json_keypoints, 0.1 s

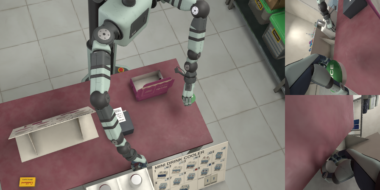R 557 -481 12, 33 -42 -85, 57 80 -17, 33, tips 13 17 104, 20 61 105, 5 63 105, -8 35 49. L 535 -34 142, 28 12 -95, -39 92 0, 72, tips 12 7 104, 17 -79 106, 3 -75 106, -11 -75 102. Base. Camera 710 -961 1876, -19 40 -90, 78 62 11
{"right": {"points": [517.4, -430.9, 113.6, 541.8, -502.3, 16.6, 572.2, -459.9, 7.5], "thumb": [12.9, 16.7, 104.2], "index": [20.0, 61.4, 104.8], "middle": [4.8, 63.1, 105.0], "ring": [-8.5, 34.9, 49.0]}, "left": {"points": [501.4, -49.0, 256.0, 517.4, 8.1, 142.0, 553.1, -76.6, 141.6], "thumb": [12.3, 7.3, 104.2], "index": [17.3, -79.0, 106.2], "middle": [3.3, -75.4, 105.7], "ring": [-10.8, -74.5, 102.0]}, "base": [0.0, 0.0, 0.000]}

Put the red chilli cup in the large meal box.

{"right": {"points": [517.3, -430.6, 114.9, 545.8, -496.2, 16.6, 567.9, -465.4, 10.0], "thumb": [13.0, 22.6, 103.4], "index": [19.7, 59.1, 104.3], "middle": [4.8, 58.4, 103.9], "ring": [-8.4, 34.9, 49.0]}, "left": {"points": [501.4, -49.3, 256.2, 520.2, 1.1, 142.2, 550.2, -70.2, 141.9], "thumb": [11.3, 0.0, 106.1], "index": [17.1, -78.4, 106.3], "middle": [4.1, -69.2, 104.5], "ring": [-10.6, -71.6, 102.0]}, "base": [0.0, 0.0, 0.001]}
